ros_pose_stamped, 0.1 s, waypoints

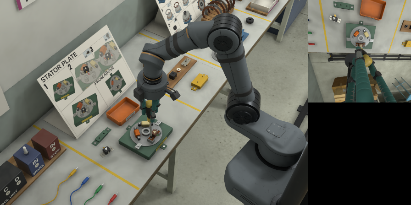R 502 136 204, 8 -4 -100, 82 -56 9, 37. Base. Camera -127 826 1274, 45 -51 -73, -74 -67 1
pose: {position: {x: 0.5022, y: 0.1357, z: 0.2037}, orientation: {x: 0.882, y: 0.468, z: 0.024, w: 0.037}}
gripper: {position: 0.0375}
base: {forward: 0.0000, left: 0.0000, turn_left: 0.000}

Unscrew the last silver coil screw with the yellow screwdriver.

pose: {position: {x: 0.4990, y: 0.1347, z: 0.2027}, orientation: {x: 0.670, y: 0.741, z: 0.035, w: 0.028}}
gripper: {position: 0.0218}
base: {forward: 0.0001, left: -0.0006, turn_left: 0.000}
